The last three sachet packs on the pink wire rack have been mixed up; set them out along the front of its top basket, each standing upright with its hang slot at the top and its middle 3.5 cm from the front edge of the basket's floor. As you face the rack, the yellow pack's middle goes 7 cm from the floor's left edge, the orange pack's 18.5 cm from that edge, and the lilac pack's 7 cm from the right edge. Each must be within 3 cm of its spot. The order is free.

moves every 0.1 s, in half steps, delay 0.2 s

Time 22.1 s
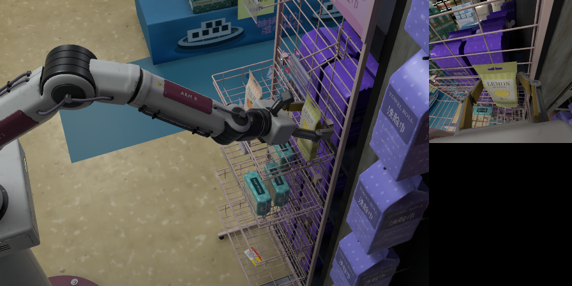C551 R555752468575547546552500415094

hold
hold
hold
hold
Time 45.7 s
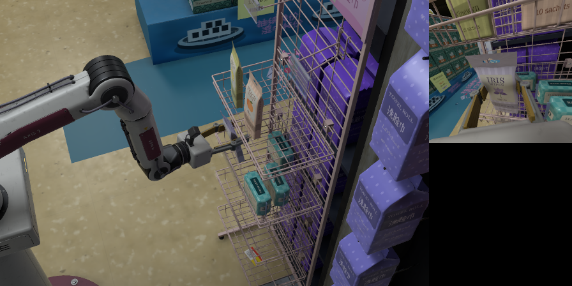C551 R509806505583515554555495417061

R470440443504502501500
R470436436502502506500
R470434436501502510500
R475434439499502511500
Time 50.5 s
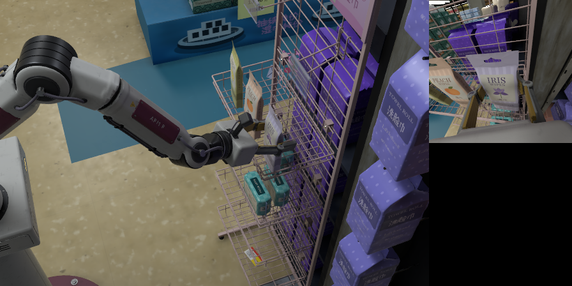C551 R534757460576542550555500416070

hold
hold
R500500500
hold
hold
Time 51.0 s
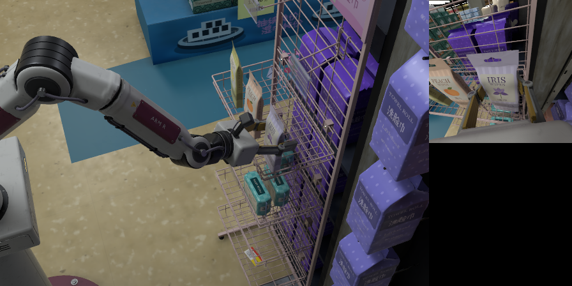C551 R535757460576542550555500416070

hold
R503500501
hold
hold
R500500500
R497500499
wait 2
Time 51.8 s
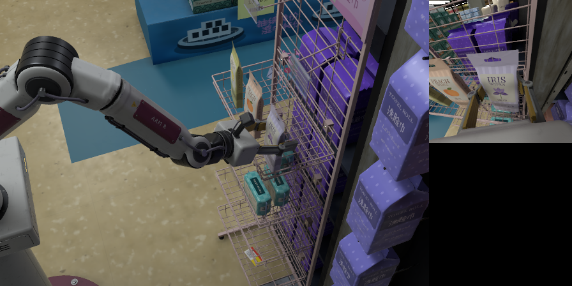C551 R535757460576542550555500416070

hold
R500500500500500500503
hold
R500500500500500500506
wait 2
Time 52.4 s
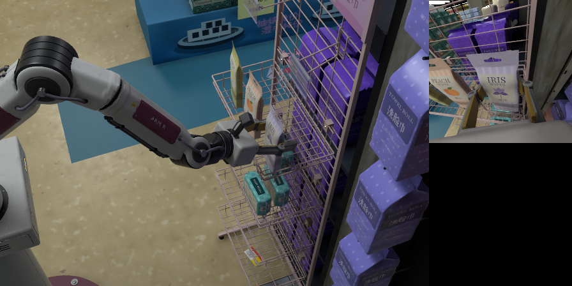C551 R535757460576542550555500416072

hold
hold
hold
R500500500500500500504
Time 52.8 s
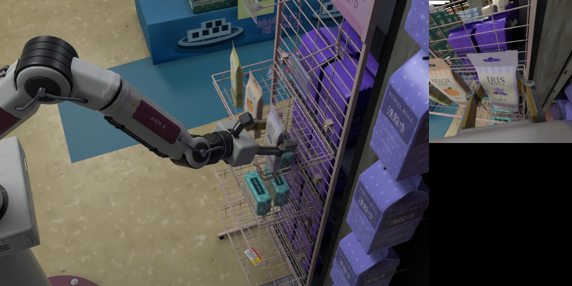C551 R535757460576542550555500416076

hold
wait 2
R500500500500500500496
hold
hold
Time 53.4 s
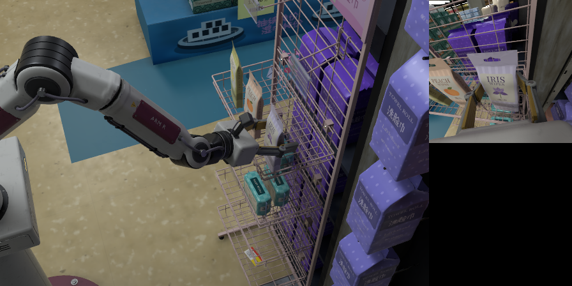C551 R535757460576542550555500416080

hold
hold
hold
hold
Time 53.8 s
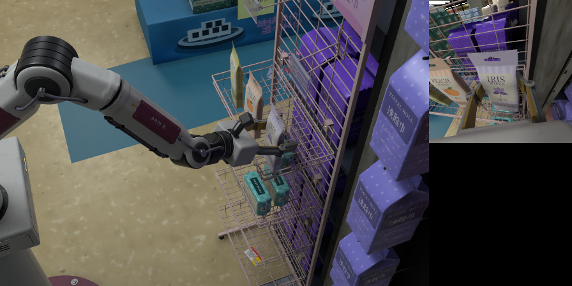C551 R535757460576542550555500416077

R500500500500500500493
hold
hold
hold
hold
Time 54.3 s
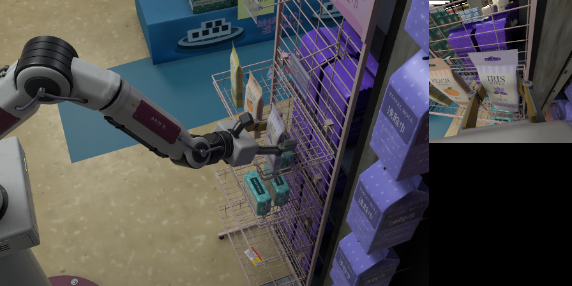C551 R535757460576542550555500416070

hold
hold
hold
R497500499
R496500499
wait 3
R500500500500500500504
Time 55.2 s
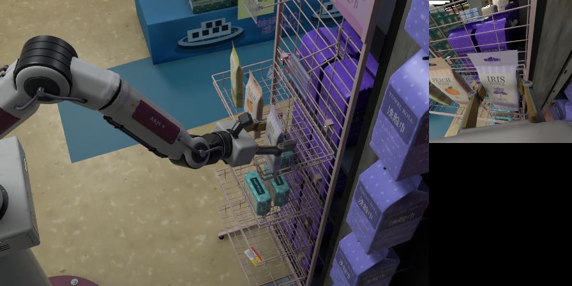C551 R534757460576542550555500416070

hold
R500500500500500500507
hold
hold
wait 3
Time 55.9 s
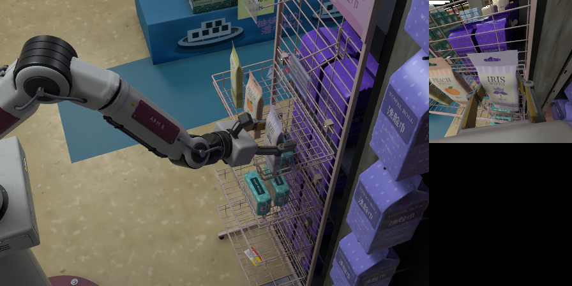C551 R534757460576542550555500416077

hold
hold
R500500500500500500493
hold
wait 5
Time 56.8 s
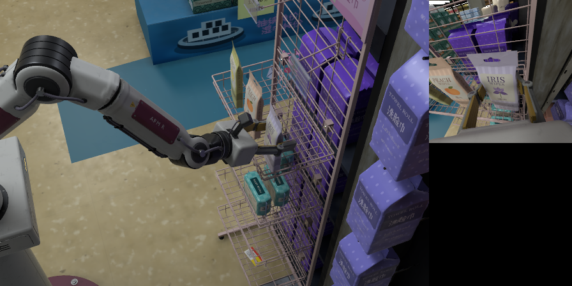C551 R534757460576542550555500416070

hold
hold
hold
R497500499
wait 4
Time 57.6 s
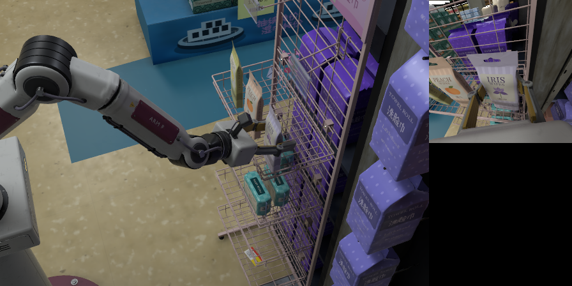C551 R534757460576542550555500416070

R503500501
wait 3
R500500500500500500504
hold
R500500500500500500507
hold
hold
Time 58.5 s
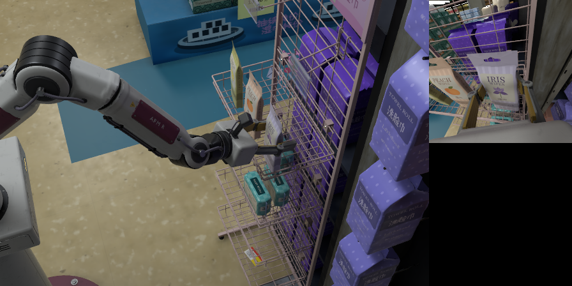C551 R534757460576542550555500416070

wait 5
R500500500500500500493
hold
hold
hold
hold
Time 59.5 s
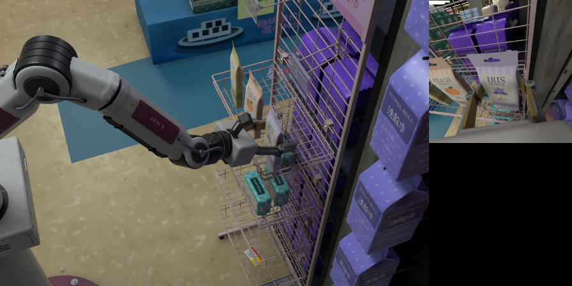C551 R534757460576542550555500416077

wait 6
R497500499
hold
hold
R502500499
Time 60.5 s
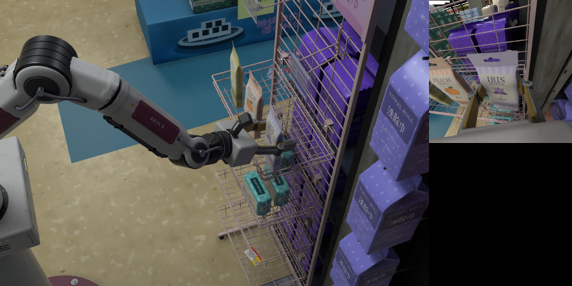C551 R534757460576542550555500416070

R504500501
hold
hold
hold
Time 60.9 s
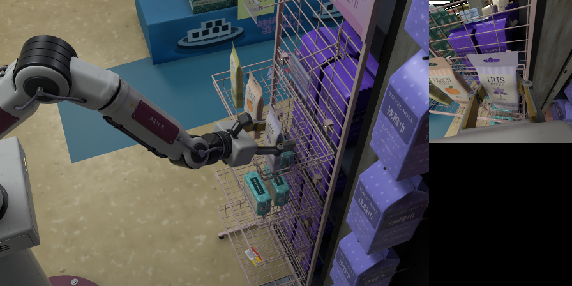C551 R534757460576542550555500416070

R500500500500500500504
hold
R500500500500500500507
hold
hold
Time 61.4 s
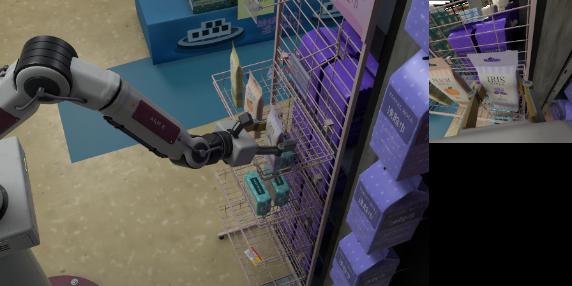C551 R534757460576542550555500416074

hold
hold
hold
R500500500500500500509
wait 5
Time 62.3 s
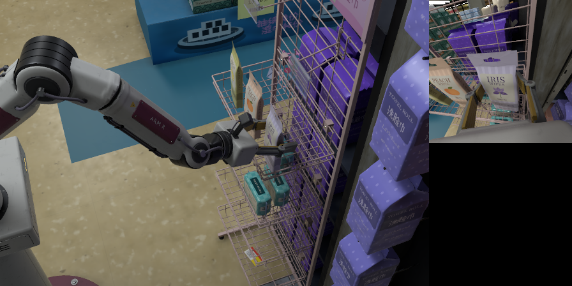C551 R534757460576542550555500416086

R487494492
R464480476
R440466461
R425456452
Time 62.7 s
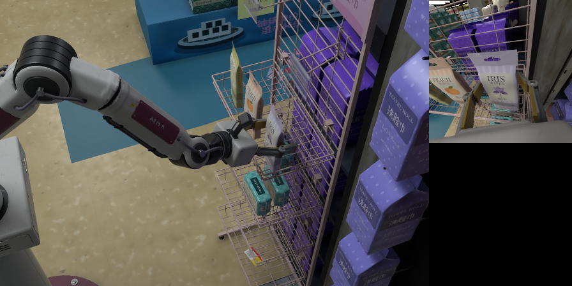C551 R532756459576542550555500416086

R416456452
R415456455
R421460465501498502508
R430466475
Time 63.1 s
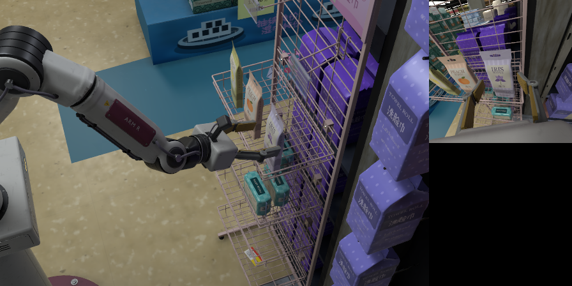C551 R521750452576542550555500416086

R449476486
R470488493500500500500
hold
hold
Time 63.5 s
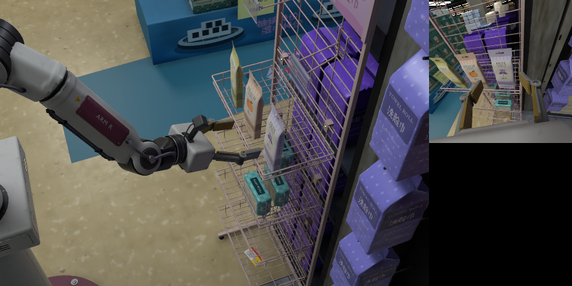C551 R510744447576542550555500417094

hold
hold
hold
hold
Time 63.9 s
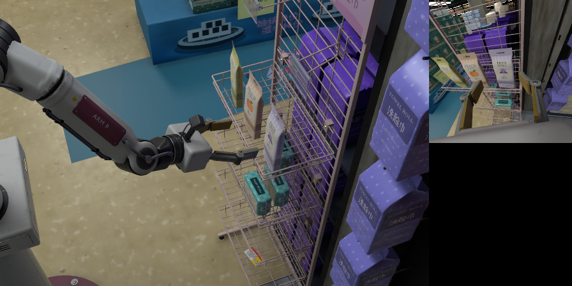C551 R509744447576542550555500416094

hold
hold
hold
hold
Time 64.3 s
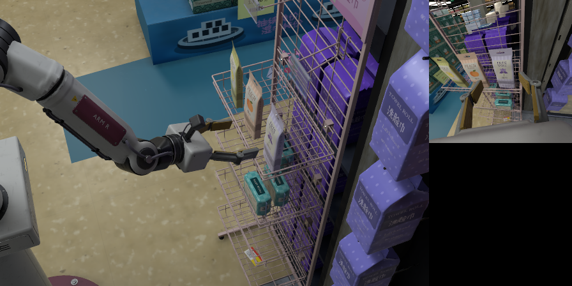C551 R509744447576542550555500417094

done
